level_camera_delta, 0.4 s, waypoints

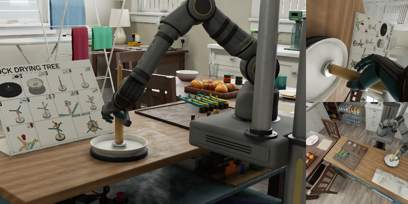R -106 384 1470, 27 67 69, -93 -1 38, 39, tips 13 14 105, 17 65 106, 3 65 105. Base. Camera 495, 0 21 98, 100 -2 0

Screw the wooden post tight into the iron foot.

R505501499501406499500t500500500i500500500m500499500
